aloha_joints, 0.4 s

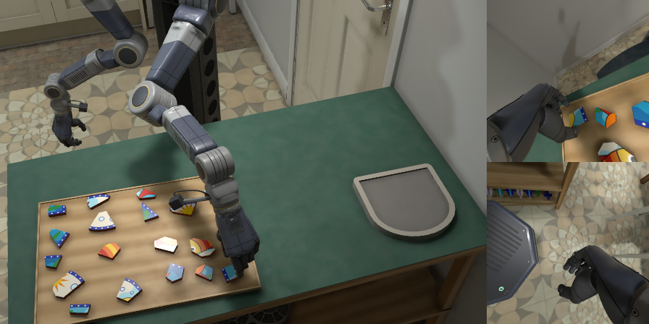R joints 87 -23 -22 79 -7 -56 -62, 171 -294 544, -56 0 -83, 83 0 -56, 32, tips 15 23 124, 21 70 125, 4 70 125, -12 70 122, -28 73 109. L joints 4 60 65 64 -48 -60 -5, 556 555 873, 1 -1 -100, -58 -81 0, 29, tips 15 -17 125, 15 -77 125, 6 -44 75, -10 -40 66, -22 -39 60. Torso joints 571. Base. Camera 1162 935 1984, -59 -34 -74, -48 88 -2
[0.071, 1.049, 1.128, 1.121, -0.844, -1.048, -0.089, 0.30, 0.015, -0.017, 0.125, 0.015, -0.077, 0.125, 0.006, -0.044, 0.075, -0.010, -0.040, 0.066, -0.022, -0.039, 0.060, 1.512, -0.399, -0.391, 1.375, -0.125, -0.985, -1.080, 0.33, 0.015, 0.023, 0.124, 0.021, 0.070, 0.125, 0.004, 0.070, 0.125, -0.012, 0.070, 0.122, -0.028, 0.073, 0.109, 0.571, 0.000, 0.000, 0.000]

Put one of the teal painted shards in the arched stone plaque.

[0.069, 1.039, 1.126, 1.121, -0.845, -1.040, -0.087, 0.30, 0.015, -0.016, 0.125, 0.015, -0.077, 0.125, 0.006, -0.044, 0.074, -0.010, -0.040, 0.067, -0.021, -0.038, 0.060, 1.512, -0.398, -0.391, 1.375, -0.125, -0.985, -1.080, 0.33, 0.015, 0.023, 0.124, 0.021, 0.070, 0.125, 0.004, 0.070, 0.125, -0.012, 0.070, 0.122, -0.028, 0.072, 0.109, 0.571, 0.000, 0.000, 0.000]
